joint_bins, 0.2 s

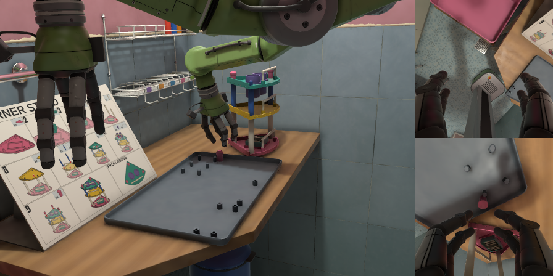R joints -7 29 28 22 16 -103 56, 594 -205 75, -7 -29 -95, 97 -24 0, 37, tips 18 -26 147, 18 27 146, -18 26 146, -18 -26 147. L joints 46 -38 96 55 118 151 -153, 330 452 269, 0 0 -100, 71 -70 0, 126, tips 18 74 147, 18 -74 147, -18 -74 147, -18 74 147. Torso joints 834. Base. Camera -141 731 409, 63 -73 -27, -77 -64 -4

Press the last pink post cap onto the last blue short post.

128 128 128 128 128 128 128 75 128 128 128 128 128 128 128 128 128 128 128 128 128 128 128 128 128 128 128 255 128 128 128 128 128 128 128 128 128 128 128 128 128 128 128 128
